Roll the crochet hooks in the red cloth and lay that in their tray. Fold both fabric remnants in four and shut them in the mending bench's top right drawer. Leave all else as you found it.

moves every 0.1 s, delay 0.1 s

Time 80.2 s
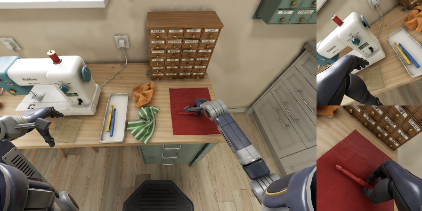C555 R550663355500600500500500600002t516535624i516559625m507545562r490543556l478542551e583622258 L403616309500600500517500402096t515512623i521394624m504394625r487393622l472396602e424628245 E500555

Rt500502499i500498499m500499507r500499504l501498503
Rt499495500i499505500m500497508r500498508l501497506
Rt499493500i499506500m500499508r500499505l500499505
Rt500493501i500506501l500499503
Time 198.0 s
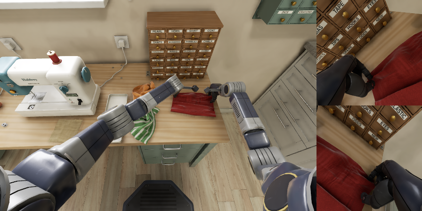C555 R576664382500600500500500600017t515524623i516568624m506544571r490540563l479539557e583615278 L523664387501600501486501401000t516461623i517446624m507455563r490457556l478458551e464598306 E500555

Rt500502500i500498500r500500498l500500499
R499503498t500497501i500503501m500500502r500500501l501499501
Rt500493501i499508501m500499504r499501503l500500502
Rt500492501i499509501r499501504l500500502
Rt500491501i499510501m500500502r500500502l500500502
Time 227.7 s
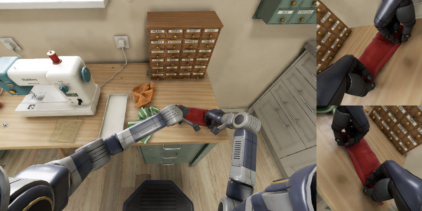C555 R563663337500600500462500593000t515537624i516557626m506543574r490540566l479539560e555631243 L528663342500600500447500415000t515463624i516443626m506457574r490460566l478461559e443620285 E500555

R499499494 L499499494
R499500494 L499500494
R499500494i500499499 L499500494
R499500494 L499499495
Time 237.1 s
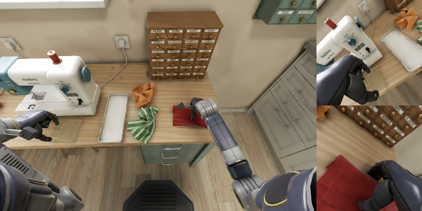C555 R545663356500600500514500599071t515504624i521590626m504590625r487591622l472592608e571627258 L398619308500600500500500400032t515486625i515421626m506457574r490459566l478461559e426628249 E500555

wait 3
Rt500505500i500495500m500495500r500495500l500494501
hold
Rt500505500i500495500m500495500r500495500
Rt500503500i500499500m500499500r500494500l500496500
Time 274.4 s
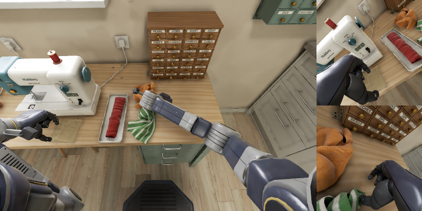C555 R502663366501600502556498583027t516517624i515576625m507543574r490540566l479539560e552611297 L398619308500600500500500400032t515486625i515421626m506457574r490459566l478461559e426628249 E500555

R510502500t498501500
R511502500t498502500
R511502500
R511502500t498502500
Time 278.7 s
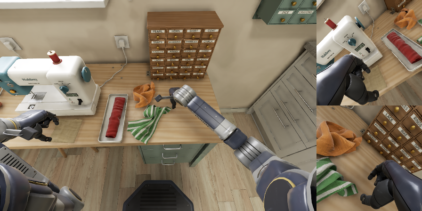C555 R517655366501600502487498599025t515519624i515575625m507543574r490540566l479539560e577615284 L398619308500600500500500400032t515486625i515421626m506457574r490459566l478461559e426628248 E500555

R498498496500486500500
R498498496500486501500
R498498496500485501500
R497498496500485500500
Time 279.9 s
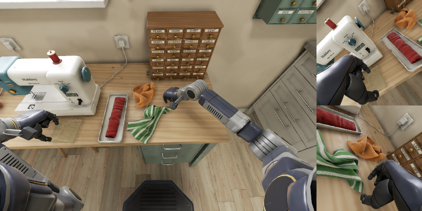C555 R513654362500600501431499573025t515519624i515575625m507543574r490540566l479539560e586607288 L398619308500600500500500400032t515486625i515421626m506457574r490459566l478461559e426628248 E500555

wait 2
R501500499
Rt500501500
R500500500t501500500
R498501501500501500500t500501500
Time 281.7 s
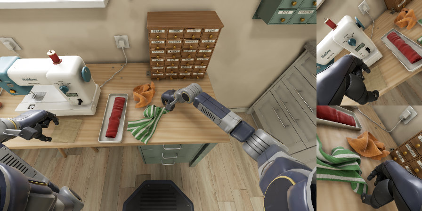C555 R510661364500600499436500577022t515521624i515573625m506543574r490540566l478539560e582609289 L398619308500600500500500400032t515486625i515421626m506457574r490459566l478461559e426628248 E500555

R500505499
R500503499
hold
hold
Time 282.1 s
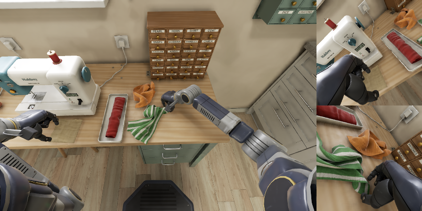C555 R510663364500600499436500577022t515521624i515573625m506543574r490540566l478539560e581610288 L398619308500600500500500400032t515486625i515421626m506457574r490459566l478461559e426628248 E500555

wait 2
R501501499
hold
R500502499
R500502499
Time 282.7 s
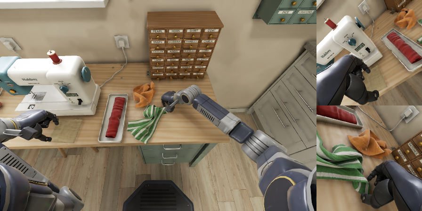C555 R510663364500600500436500577022t515521624i515573625m506543574r490540566l478539560e581610288 L398619308500600500500500400032t515486625i515421626m506457574r490459566l478461559e426628248 E500555

R500502499
R501503499
R501502499500500500500
hold
hold
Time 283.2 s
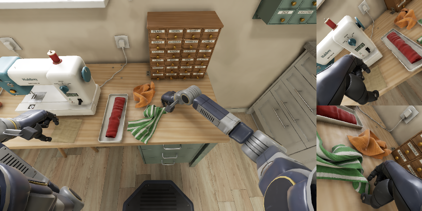C555 R510664364500600500436500577021t515521624i515572625m506543574r490540566l478539560e581610288 L398619309500600500500500400032t515486625i515421626m506457574r490459566l478461559e426628249 E500555

Rt500503500i500498500
Rt501510498i501491498m500500498r500500498l501500498
Rt501516497i501485497m500500497r500500497l501500497
Rt501517496i502484496m500500497r500500497
Rt501512497i501489497m500500497r500500497l501500497
Rt500505499i500496499m500500497r500500497
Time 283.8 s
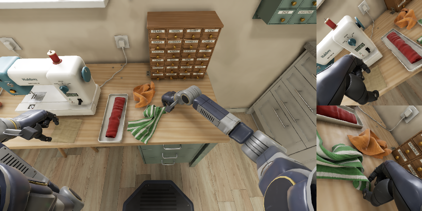C555 R510664364500600500436500577001t516535622i516559622m506543572r490540564l479539557e581610288 L398619308500600500500500400032t515486625i515421626m506457574r490459566l478461559e426628249 E500555

R500500499t500498502i500502502m500500497r500500497l500500498
R500501499t499496502i499504502m500500497r500500497l500500498
R500502499t499495502i499504502m500500497l500500498
Rm500501498r500501498l500501499
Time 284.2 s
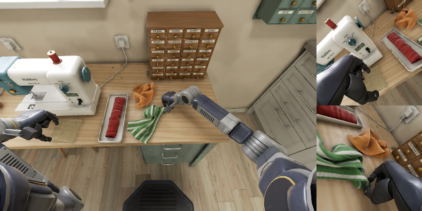C555 R510664364500600500436500577000t516539622i517556623m507543568r490540560l479539555e581610288 L398619308500600500500500400032t515486625i515421626m506457574r490459566l478461559e426628249 E500555

Rt500495502i499504502m500501500r499502500
Rt500495502i499505502m500500502r499501501l500501501
Rt500495502l500500501
Rt500494502i499506502m500500502r500500502l500500502
Rt499494502m500500506r500499506l501499505
Rt499493502i499506502
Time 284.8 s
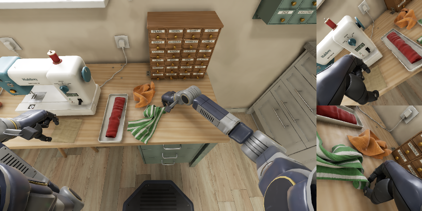C555 R510664365499600500436499577000t516537623i516557624m507544568r490541560l478540555e581610288 L398619309500600500500500400032t515486625i515421626m506457574r490459566l478461559e426628249 E500555

R501503498t499497501i499503501
Rt500505499i500496499m499500500r500500499l500500499
R501503499t501511497i502490497m500500497r500500497l500500497
Rt501514495i502487495
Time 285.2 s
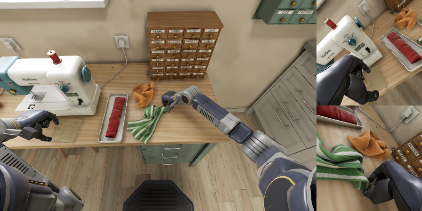C555 R510664364500600500436500577000t515537623i516557624m506544573r490540565l479539558e581610288 L398619309500600500500500400032t515486625i515421626m506457574r490459566l478461559e426628249 E500555

R501502499t501511496m500500497r500500497l501501498
R501501499m500500497r500500497l501501498
Rm500500497l501501498
Rm500500497r500500497l500500498
R501502499m500500497l500500498
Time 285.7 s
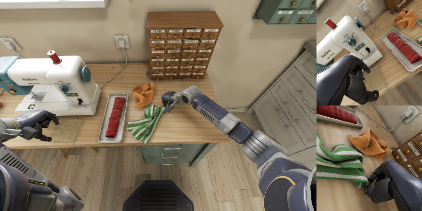C555 R510664364500600500436500577000t516541622i517554623m507544568r490540561l479540555e581610288 L398619309500600500500500400032t515486625i515421626m506457574r490459566l478461559e426628249 E500555

Rm500500497r500501497l500500498
Rm500500497l500501498
hold
Rm500501498r500501499l500501499
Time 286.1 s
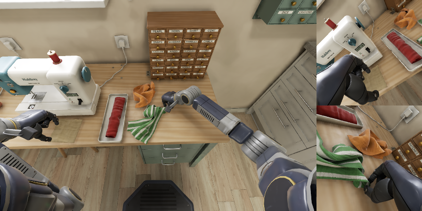C555 R510664364500600500436500577000t516541622i517554623m507544564r490541557l478541552e581610288 L398619308500600500500500400032t515486625i515421626m506457574r490459566l478461559e426628249 E500555

hold
Rr500501499
R501501499r500501499
R501500499r500502499
R501498499
R501495499
R501492500
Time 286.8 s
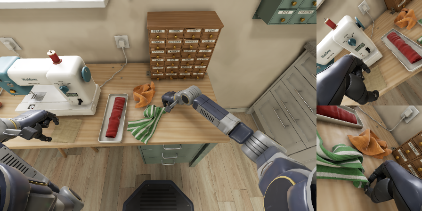C555 R510664364500600500436500577000t516541622i517554623m507545563r490543556l478542551e581610288 L398619308500600500500500400032t515486625i515421626m506457574r490459566l478461559e426628249 E500555

R502491500
R503491499
R503492499
R503493499
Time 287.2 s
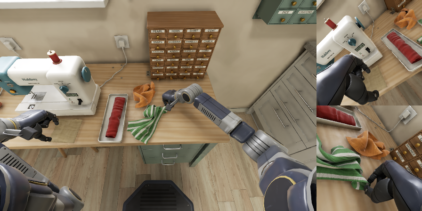C555 R511661364500600500436500577000t516541622i517554623m507545563r490543556l478542551e582610288 L398619308500600500500500400032t515486625i515421626m506457574r490459566l478461559e426628248 E500555

R503493498500499500500
R503493498500498500500
R504493498500498500500
R505493498500498500500
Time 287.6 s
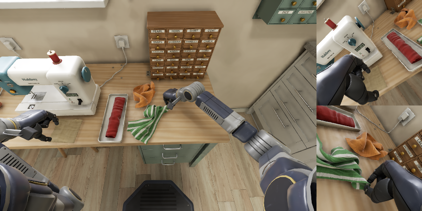C555 R512658364500600500435500576000t516541622i517554623m507545563r490543556l478542551e583609288 L398619308500600500500500400032t515486625i515421626m506457574r490459566l478461559e426628248 E500555

R505493497500498500500
R506494496500498500500
R507494496500498500500
R507494496
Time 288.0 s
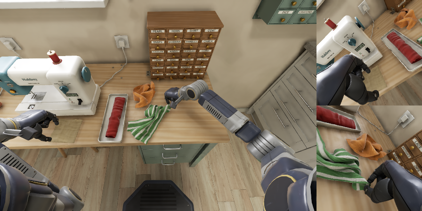C555 R514655363500600500432500574000t515541622i517554623m507545563r490543556l478542551e585608287 L398619308500600500500500400032t515486625i515421626m506457574r490459566l478461559e426628248 E500555

R507495496500498500500
R507496495
R507496496500499500500
R505497496500499500500
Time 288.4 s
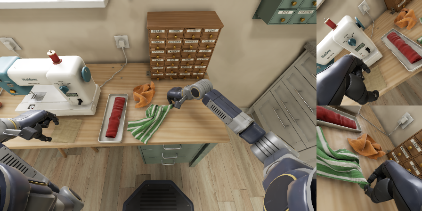C555 R518653362500600500431500572000t515541622i517554623m507545563r490543556l478542551e587608285 L398619308500600500500500400032t515486625i515421626m506457574r490459566l478461559e426628248 E500555

R504498497500499500500
R503499498
hold
hold
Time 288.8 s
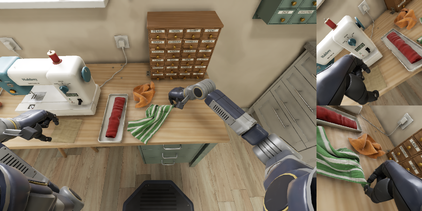C555 R519652361500600500430500571000t515541622i517554623m507545563r490543556l478542551e588608284 L398619308500600500500500400032t515486625i515421626m506457574r490459566l478461559e426628249 E500555

R500499499
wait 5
R501500499 L504500500
R503500498 L509500501
R505500497500501500500e504498498 L515501502
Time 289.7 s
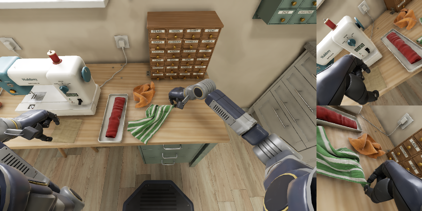C555 R519652361500600500430500571000t515541622i517554623m507545563r490543556l478542551e589608284 L399619309500600500500500400032t515486625i515421626m506457574r490459566l478461559e426628248 E500555

R507499497500502500500 L519502502
R509499497500502500500 L522502503
R509500496500502500500 L525502504
R510500496500503500500 L526503504
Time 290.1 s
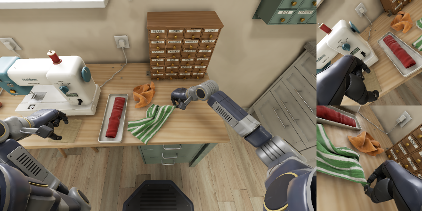C555 R523652360500600500432500573000t515541622i517554623m507545563r490543556l478542551e590608282 L408620310500600500500500400032t515486625i515421626m506457574r490459566l478461559e431629248 E500555

R509499496500503500500 L526504504t500498500i500502500
R509499496500503500500 L526504504t500499500i500501500
R510500496500502500500 L526505504t500498500i500501500
R510500496500502500500 L526505504t500499500
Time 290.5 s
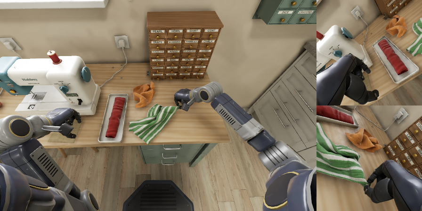C555 R527652358500600500435500576000t516541622i517554623m507545563r490543556l478542551e591609279 L419622313500600500500500400030t515485625i515422626m506457574r490459566l478461559e438631246 E500555

R509500496500502500500 L526505504
R510500496500503500500 L525505504
R510500496500503500500 L525505504
R510500496500503500500 L525505504
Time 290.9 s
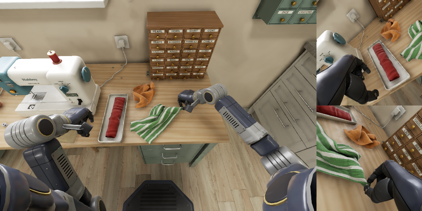C555 R531653357500600500438500578000t516541622i517554623m507545563r490543556l478542551e593611275 L430625315500600500500500400030t515484625i515422626m506457574r490459566l478461559e446631243 E500555

R509500495500502500500 L526506504i500501500
R509500495500502500500 L525506504
R510500496500503500500 L525506504t500499500i500502500
R510500496 L525506504i500501500
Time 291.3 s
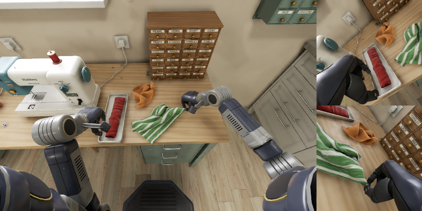C555 R535653355500600500441500581000t516541622i517554623m507545563r490543556l478542551e593612271 L441627317500600500500500400029t515484625i515423626m506457574r490459566l478461559e450630239 E500555

R510500496500502500500 L525506504
R509500496500503500500e504500493 L525507504
R509500495500503500500 L524507503
R510500495500502499500 L524507503e502499496
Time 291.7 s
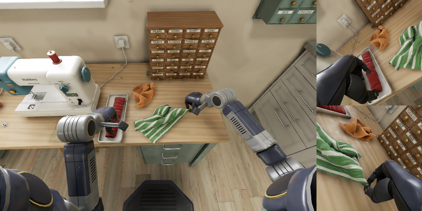C555 R539653354500600500444500583000t516541622i517554623m507545563r490543556l478542551e594612268 L452630319500600500500500400028t515483625i515424626m506457574r490459566l478461559e451630236 E500555

R510500495500502500500 L525507504
R510500496500503500500 L524508504
R509501496 L524508503
R510501496500502500500 L524509503
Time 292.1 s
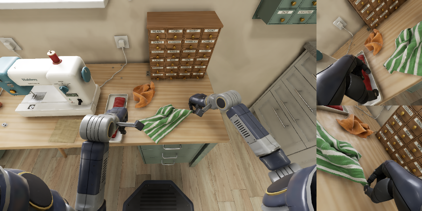C555 R544654352500600500447500585000t516541622i517554623m507545563r490543556l478542551e595613264 L463634321500600500500500400028t515483625i515424626m506457574r490459566l478461559e450630235 E500555

R510501496500503500500 L524509503
R510501495500503500500 L524509504
R510502495500502500500 L524510504t500499500i500501500
R509502496500502500500 L523510503
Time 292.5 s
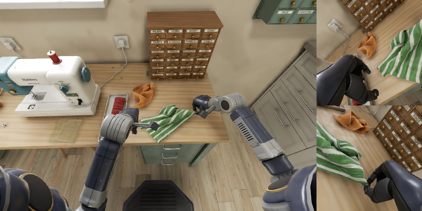C555 R548654351500600500450500587000t516541622i517554623m507545563r490543556l478542551e595614260 L474638323500600500500500400028t515483625i515424626m506457574r490459566l478461559e446630238 E500555

R510501496500503499500 L524510503
R510501495 L524510503
R510501495500502500500 L523510503e480498532
R510502495500503500500 L523510503
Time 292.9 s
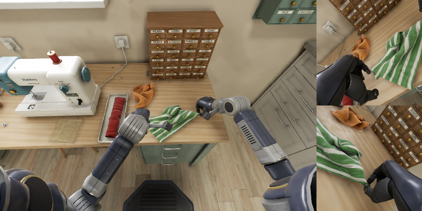C555 R553655349500600500453500588000t516541622i517554623m507545563r490543556l478542551e595615256 L485643325500600500500500400027t515482625i515424626m506457574r490459566l478461559e439631247 E500555

R510502495500503500500 L523510503
R509501496500502500500 L521510502
R508501497500502500500 L518509502
R505501497 L513506502
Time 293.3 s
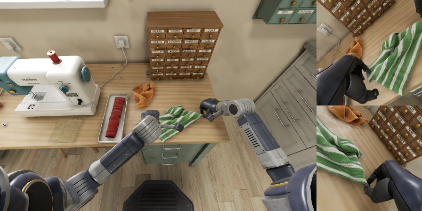C555 R557656347500600500457500590000t516541622i517554623m507545563r490543556l478542551e595615252 L494647326500600500500500400027t515482625i515424626m506457574r490459566l478461559e434629260 E500555

R504500497 L509504501
hold
L501500499
hold
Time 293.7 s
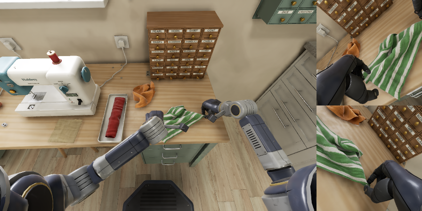C555 R559657347500600500457500590000t516541622i517554623m507545563r490543556l478542551e595616251 L498649327500600500500500400027t515482625i515424626m506457574r490459566l478461559e434628264 E500555

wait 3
R499500499 L498500499
Re502498501
L498499499
R499499499
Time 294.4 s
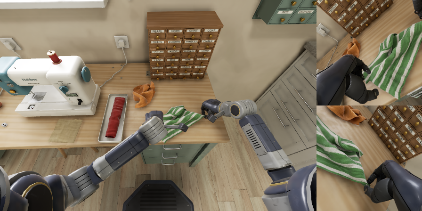C555 R559657347500600500457500590000t516541622i517554623m507545563r490543556l478542551e595615251 L497649327500600500500500400027t515482625i515424626m506457574r490459566l478461559e434628264 E500555

hold
hold
L502501498
L504503496500501500500t500499500
L506504495500502500500
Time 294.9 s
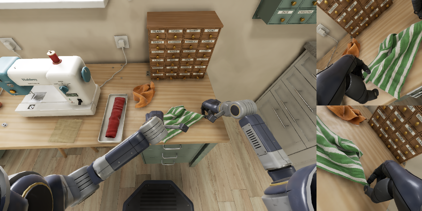C555 R559657347500600500457500590000t516541622i517554623m507545563r490543556l478542551e595615251 L498649327500600500499500400027t515482625i515424626m506457574r490459566l478461559e434628264 E500555

L508505494500503500500i500502500
L510507494500504500500i500501500
L510508494500505499500t500498500i500502500
L509508494500505499500t500499500i499500500
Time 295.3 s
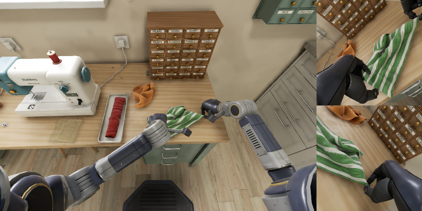C555 R559657347500600500457500590000t516541622i517554623m507545563r490543556l478542551e595615251 L502652325500600500494500400026t516482625i515425626m506457574r490459566l478461559e435628264 E500555

L507508495500504500500e499500499
L505508496501504500500e498500498
L503508498501504500500e498501495
L501508499500503500500
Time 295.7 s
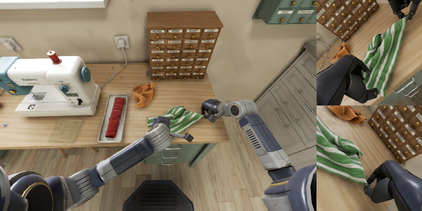C555 R559657347500600500457500590000t516541622i517554623m507545563r490543556l478542551e595615251 L505656323500600500488500401025t516481625i515425626m506457574r490459566l478461559e435628262 E500555

L499508499
L499508499
L499508499
L500507499
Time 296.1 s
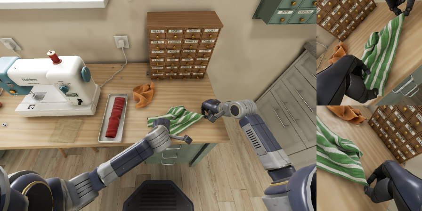C555 R559657347500600500457500590000t516541622i517554623m507545563r490543556l478542551e595615251 L505660323500600500486500401025t516481625i515425626m506457574r490459566l478461559e435629259 E500555

L499506499
L499505499
L499503499
hold
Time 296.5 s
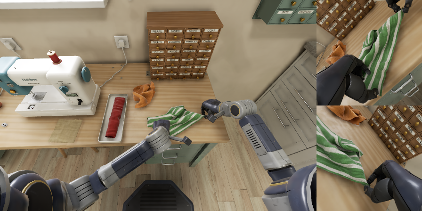C555 R559657347500600500457500590000t516541622i517554623m507545563r490543556l478542551e595615251 L505663323500600500486500401025t516481625i515425626m506457574r490459566l478461559e435629257 E500555

hold
hold
L499501499
hold
hold
